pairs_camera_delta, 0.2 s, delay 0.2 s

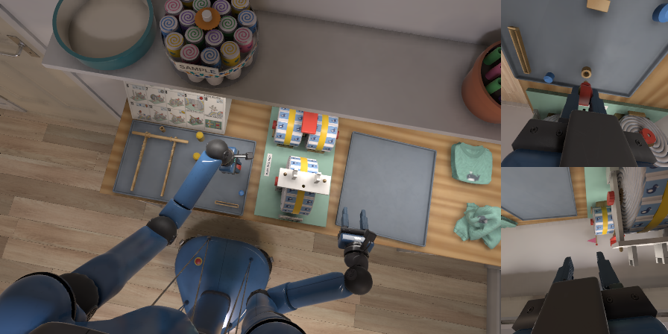R 333 151 1001, 17 -72 67, -98 -14 11, 46. L -56 0 1253, 25 26 93, 18 -96 22, 23. Base. Camera 1312, 0 -22 -98

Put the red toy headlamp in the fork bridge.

R: position x=+0 y=+0 z=+0 | L: position x=+50 y=-24 z=-81 rotation rx=+2.4 ry=+1.7 rz=-0.9 grip=-23 | base forward=+0 left=+0 turn_left=+0.0
